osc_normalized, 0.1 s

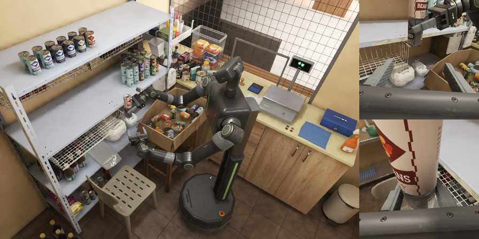R 670 -251 1182, 84 35 -42, 38 -92 0, 52. L 621 -67 1158, 15 -98 -14, -99 -15 0, 90. Camera 632 1118 2436, -17 -69 -70, -98 17 7

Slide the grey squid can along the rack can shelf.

[0.023, -0.107, 0.005, 0.004, 0.000, -0.045, 0.23, -0.022, 0.069, 0.010, 0.000, 0.000, 0.000, -0.64]
